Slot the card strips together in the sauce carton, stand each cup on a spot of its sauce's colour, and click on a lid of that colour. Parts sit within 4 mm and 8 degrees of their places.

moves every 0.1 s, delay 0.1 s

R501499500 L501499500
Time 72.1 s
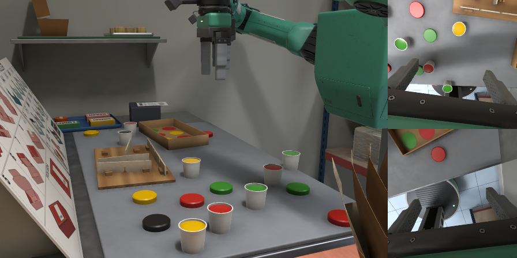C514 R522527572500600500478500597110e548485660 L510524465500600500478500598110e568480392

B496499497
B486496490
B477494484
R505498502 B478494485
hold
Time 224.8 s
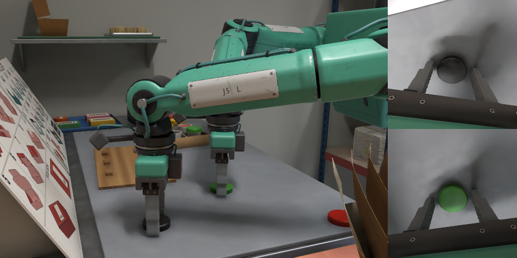C514 R515580444500600500506500600062e532504533 L484582406500600500504500600056e575509388

hold
hold
hold
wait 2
R501491502 L501491501
R501482502 L501482501
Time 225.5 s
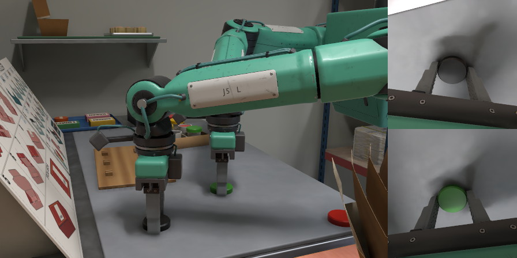C514 R515580444500600500505500600047e532503533 L484582406500600500504500600047e575509388

R501468503 L501468503
R503459507 L501458508
R508454518 L501455521e495482505
R515458531e489466531 L501459535e492481508
R520472543 L500473548e488486512
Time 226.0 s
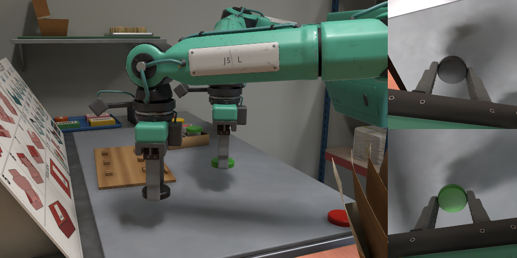C514 R517565447500600500505500600047e530494538 L484566409500600500504500600047e575503388

R524487551 L500487556e484494515
R526496554 L499497560e481498518
R526499555500501499500 L499498560e480498520
R526500555 L500498559
R527500555 L501499559
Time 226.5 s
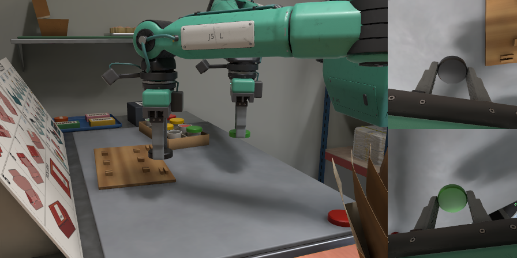C514 R530557474499600499506501600047e523479567 L484559439500600499504501600047e566498397

R527500555 L500499560
R526500555 L500499559e477499529
R526500555e500490544 L500499560e478497532
R527500555e502491544 L500499560e477498534
R527500555e504494544 L500499559e478501536
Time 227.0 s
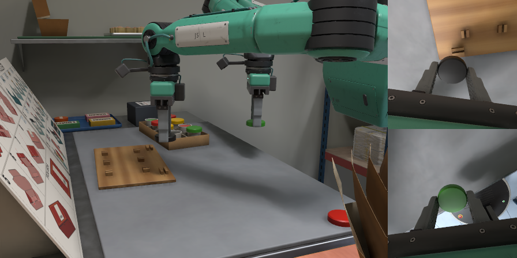C514 R543557502499600499506501600047e523474590 L484559470500600500504500600047e554497412

R526501555e505497545 L500499559e479501538
R525502553e506498544 L500499559e481501541
R525504550e507500542 L500499559e481501542
R521508540 L500499558e482503545
R515511529 L500499558e484503547
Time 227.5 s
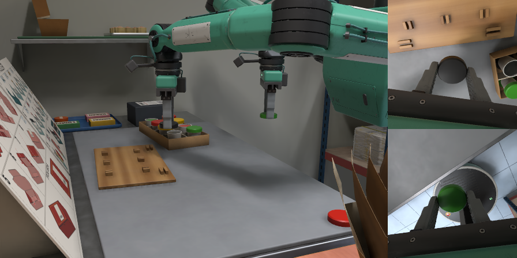C514 R556558529500600499506501600047e526472612 L484559501500600500504500600047e545497433

R508508515 L500502556e487505546
L500505553e489506546
L501508542e492508538
L501510530e495507529
L501507516e498507515
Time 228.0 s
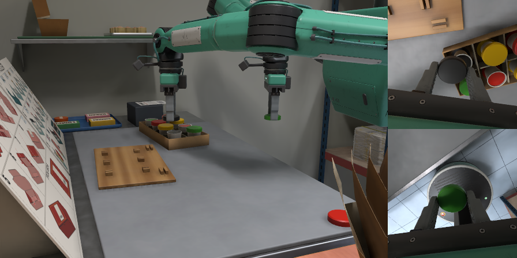C514 R559561534500600500506500600047e527473614 L484561527500600499504501600047e540499454

Le499504506
hold
hold
R501500500
hold
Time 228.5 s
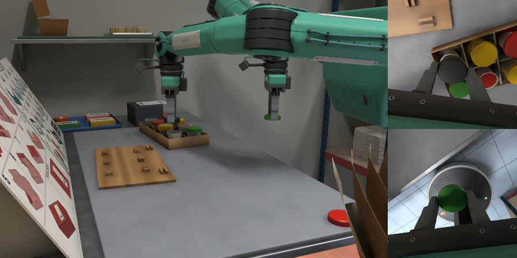C514 R559561534500600500506500600047e526473614 L484563530500600500504500600047e540500455

L501499498
R502500499
L502499498
hold
R501499499
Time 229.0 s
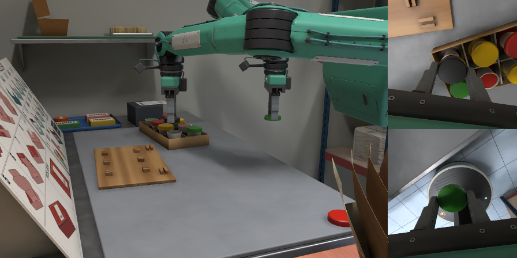C514 R559561534500600500506500600047e526473614 L484563530500600500504500600047e540500455

hold
L503503499
L506510499
L506515499
L504514499
L502511500
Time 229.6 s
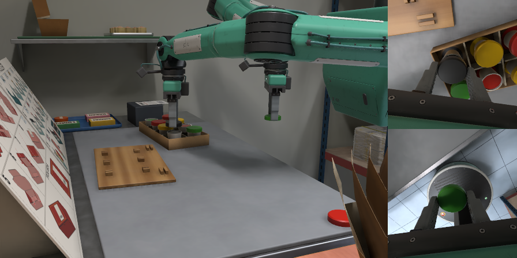C514 R559561534500600500506500600047e526473614 L486567529500600500504500600047e540502454

L501508500
L501506500
L501505499
L501506499
L501508499
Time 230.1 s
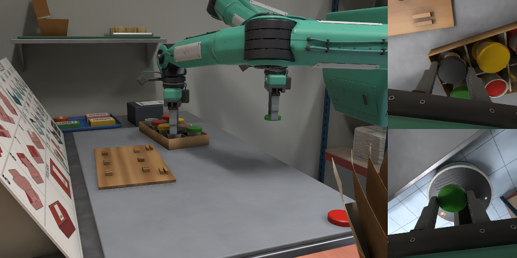C514 R559561534500600500506500600047e526473614 L486571529500600500504500600047e539504454

L501511499
hold
hold
L501505499
L502500500500500500510e500497501
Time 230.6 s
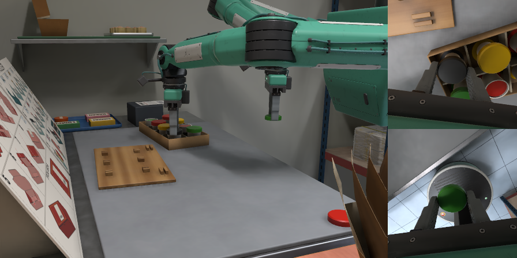C514 R559561534500600500506500600047e526474614 L486572529500600500504500600047e539505454

L502499500500500500505
hold
L502497499
R500499500 L502496499
R488499504 L501491499
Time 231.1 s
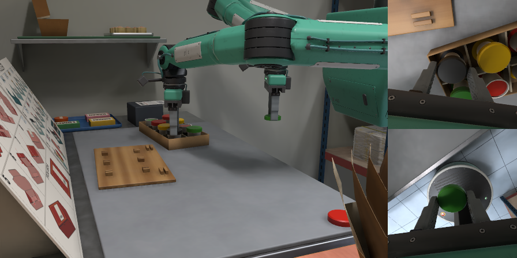C514 R559561534500600500506500600047e526474614 L486571529500600500504500600052e540504454

R474499510 L502485497500500500510
R461498516 L509479488
R455498519e511509535 L518477476
R451497519e512507532 L526482462
R450497519 L532491454
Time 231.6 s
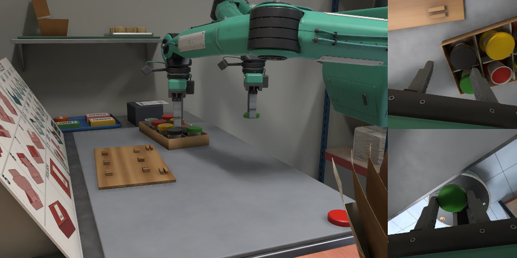C514 R541561541500600499506501600047e530477627 L490563523499600500504500600062e541499447

R448497519 L534497450e518494446
R449498519 L534499451e521496448
R449498520 L534499451e524498449
R450498520 L535500451e527498451
R450497519 L534500451
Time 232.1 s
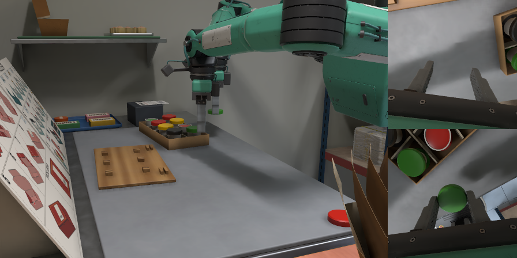C514 R512560553500600499506501600047e535482640 L509562495499600500504500600062e554495414

R449497520 L535500450
R449497519501500501500 L535500451
R450498519e495504494 L534500451
R449498519e494503492 L534500451
R450497519e492505490 L534500451
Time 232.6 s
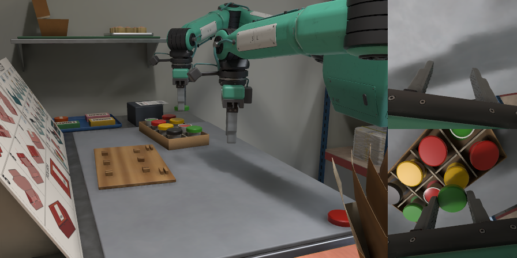C514 R488559562500600500506500600047e535485641 L524562472499600500504500600062e569496394

R451500519e490507487 L535499451
R454503518 L534499451
R463507514 L534500451e555506469
R474509510 L534500452e557505473
R487506505 L535499453
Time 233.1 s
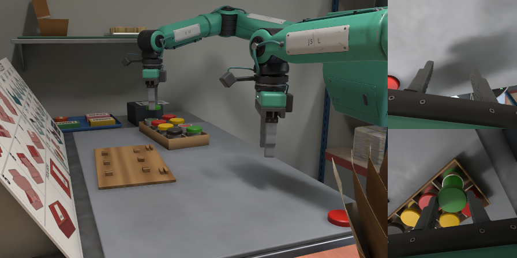C514 R463561572500600500506500600047e530489635 L543562444499600500504500600062e602499372

L535499452
L534500452
L533501453
R501500500 L532505454
L530511457
